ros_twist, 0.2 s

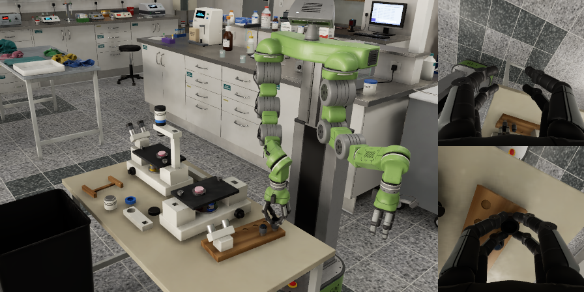R 418 234 70, -5 -2 -100, -41 91 0, 7, tips 20 -12 146, 18 11 146, -18 9 145, -18 -12 146. L 312 605 185, 0 0 -100, 94 33 0, 45, tips 19 31 146, 18 -30 147, -18 -31 146, -18 30 147. Base. Camera 1471 1190 976, -57 -72 -39, -79 62 2

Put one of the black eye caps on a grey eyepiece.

right_twist: {linear: {x: 0.000, y: 0.000, z: 0.000}, angular: {x: 0.00, y: 0.00, z: 0.00}}
right_gripper: {position: 0.009}
right_thumb: {thumb_x: 0.000, thumb_y: -0.008, thumb_z: 0.003}
right_index: {index_x: 0.000, index_y: 0.011, index_z: 0.003}
right_middle: {middle_x: 0.000, middle_y: 0.009, middle_z: 0.003}
right_ring: {ring_x: 0.000, ring_y: -0.011, ring_z: 0.004}
left_twist: {linear: {x: 0.000, y: 0.000, z: 0.000}, angular: {x: 0.00, y: 0.00, z: 0.00}}
left_gripper: {position: 0.045}
left_thumb: {thumb_x: 0.000, thumb_y: 0.000, thumb_z: 0.000}
left_index: {index_x: 0.000, index_y: 0.000, index_z: 0.000}
left_middle: {middle_x: 0.000, middle_y: 0.000, middle_z: 0.000}
left_ring: {ring_x: 0.000, ring_y: 0.000, ring_z: 0.000}
cmd_vel: {linear: {x: 0.000, y: 0.000}, angular: {z: 0.00}}
